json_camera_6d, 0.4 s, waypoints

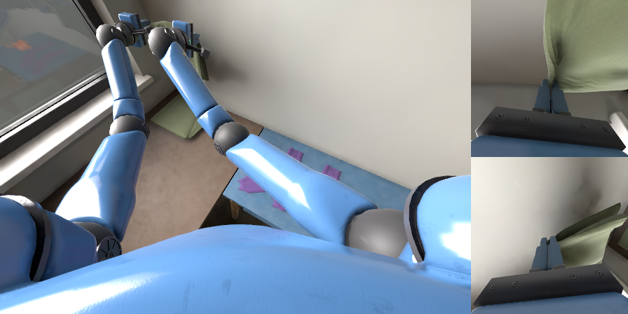R -153 -451 595, 19 -64 74, -16 73 67, 5. L -369 -549 653, 15 -75 64, -9 64 77, 8. Base. Camera 734, 0 -50 -87
{"right": {"position": [-0.153, -0.451, 0.595], "rotation": [0.969, 0.243, -0.039, -0.155, 0.726, 0.670], "gripper": 0.005}, "left": {"position": [-0.369, -0.549, 0.653], "rotation": [0.985, 0.171, -0.023, -0.093, 0.637, 0.765], "gripper": 0.008}, "base": [0.000, 0.000, 0.000]}

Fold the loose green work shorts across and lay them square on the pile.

{"right": {"position": [-0.151, -0.478, 0.601], "rotation": [0.969, 0.245, -0.037, -0.157, 0.724, 0.672], "gripper": 0.000}, "left": {"position": [-0.364, -0.581, 0.661], "rotation": [0.986, 0.168, -0.018, -0.094, 0.634, 0.768], "gripper": 0.006}, "base": [0.000, 0.000, -0.001]}
